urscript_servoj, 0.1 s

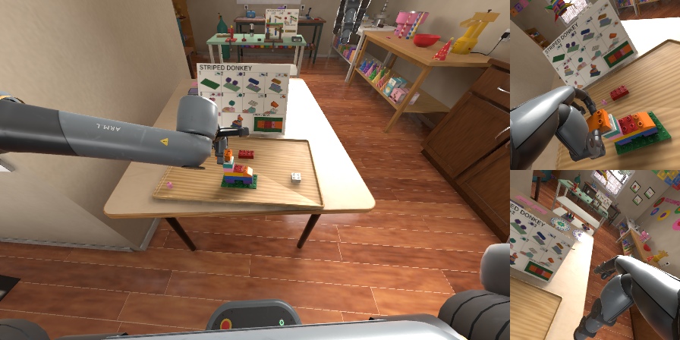R joints 109 65 -66 62 -102 95 -145, 644 -242 1152, 0 0 -100, 95 -30 0, 96, tips 17 -13 122, 29 106 123, 6 107 125, -18 107 121. L joints 106 69 -102 132 60 -66 98, 539 80 860, 1 -1 -100, -100 -6 -1, 15, tips 17 -25 108, 26 -66 109, 6 -45 64, -14 -42 57. Torso joints 469. Base. Camera 130 -4 1224, 68 -3 -73, -5 -100 0
servoj([1.8980, 1.1409, -1.1461, 1.0821, -1.7755, 1.6527, -2.5242]) # right
rq_move(0) # right
set_thumb([0.017, -0.013, 0.122]) # right
set_index([0.029, 0.106, 0.123]) # right
set_middle([0.006, 0.107, 0.125]) # right
set_ring([-0.018, 0.107, 0.121]) # right
servoj([1.8419, 1.2004, -1.7859, 2.2955, 1.0419, -1.1509, 1.7149]) # left
rq_move(216) # left
set_thumb([0.017, -0.025, 0.108]) # left
set_index([0.026, -0.066, 0.109]) # left
set_middle([0.006, -0.045, 0.064]) # left
set_ring([-0.014, -0.042, 0.057]) # left
set_torso([0.469])
set_base([0.000, 0.000, 0.0000])

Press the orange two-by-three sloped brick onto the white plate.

servoj([1.8403, 1.1958, -1.7859, 2.2944, 1.0395, -1.1559, 1.7252]) # left
rq_move(255) # left
set_thumb([0.019, -0.037, 0.103]) # left
set_index([0.025, -0.053, 0.103]) # left
set_ring([-0.013, -0.042, 0.057]) # left
set_base([0.000, 0.000, 0.0001])
